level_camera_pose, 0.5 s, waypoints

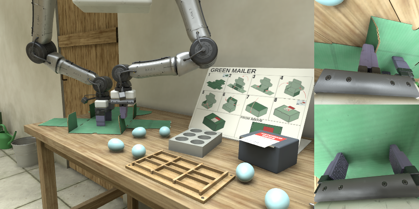R -248 276 1077, 0 100 0, 9 0 100, 90. L -138 220 959, 0 100 0, -100 0 9, 0. Base. Camera 291, 0 18 98, 100 0 0
R438569519500600500509500600090 L465555490500600500400500509000 B500500500

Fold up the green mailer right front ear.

R438571519500600500509500600090 L456565491500600500400500509000
